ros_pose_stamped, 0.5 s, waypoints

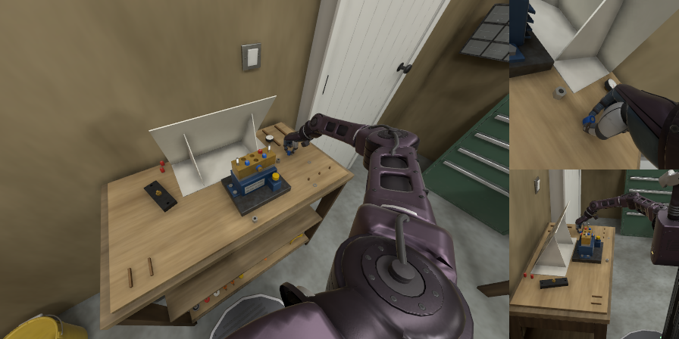R 528 -484 36, 0 0 -100, 96 27 0, 4, tips 12 27 105, 13 50 106, 6 37 59, -8 34 53, -17 33 48. Base. Head -32 47. Camera 118 -46 542, 58 -36 -73, -53 -85 0
pose: {position: {x: 0.5283, y: -0.4844, z: 0.0363}, orientation: {x: 0.604, y: 0.797, z: -0.002, w: 0.000}}
gripper: {position: 0.0042}
thumb: {thumb_x: 0.0122, thumb_y: 0.0271, thumb_z: 0.1047}
index: {index_x: 0.0130, index_y: 0.0504, index_z: 0.1057}
middle: {middle_x: 0.0057, middle_y: 0.0372, middle_z: 0.0588}
ring: {ring_x: -0.0082, ring_y: 0.0338, ring_z: 0.0526}
little: {little_x: -0.0173, little_y: 0.0329, little_z: 0.0478}
base: {forward: 0.0000, left: 0.0000, turn_left: 0.000}
head: {pan: -0.558, tilt: 0.819}

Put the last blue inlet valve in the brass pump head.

pose: {position: {x: 0.5277, y: -0.4829, z: 0.0510}, orientation: {x: 0.604, y: 0.797, z: -0.002, w: 0.000}}
gripper: {position: 0.0000}
thumb: {thumb_x: 0.0128, thumb_y: 0.0350, thumb_z: 0.1028}
index: {index_x: 0.0141, index_y: 0.0436, index_z: 0.1036}
middle: {middle_x: 0.0057, middle_y: 0.0372, middle_z: 0.0560}
ring: {ring_x: -0.0081, ring_y: 0.0342, ring_z: 0.0502}
little: {little_x: -0.0176, little_y: 0.0339, little_z: 0.0454}
